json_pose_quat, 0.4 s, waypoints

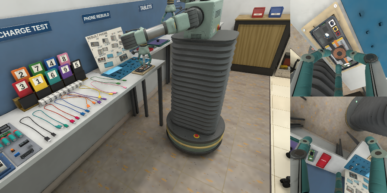R 380 -246 1081, 0 0 -100, 0 100 0, 142, tips 0 -82 147, 71 41 147, -71 41 147. L 393 203 842, 0 0 -100, 100 -1 0, 46, tips 0 30 146, 27 -16 146, -27 -16 146. Base. Camera -298 1200 1310, 49 -68 -54, -84 -54 -8
{"right": {"position": [0.380, -0.246, 1.081], "rotation": [0.001, 0.000, -1.000, 0.000], "gripper": 0.142, "thumb": [0.000, -0.082, 0.147], "index": [0.071, 0.041, 0.147], "middle": [-0.071, 0.041, 0.147]}, "left": {"position": [0.393, 0.203, 0.842], "rotation": [0.001, -0.711, -0.703, 0.001], "gripper": 0.046, "thumb": [0.000, 0.030, 0.146], "index": [0.027, -0.016, 0.146], "middle": [-0.027, -0.016, 0.146]}, "base": [0.000, 0.000, 0.000]}

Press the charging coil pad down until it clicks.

{"right": {"position": [0.380, -0.246, 1.082]}, "left": {"position": [0.367, 0.205, 0.838], "rotation": [0.048, -0.709, -0.702, 0.047], "middle": [-0.027, -0.015, 0.146]}}
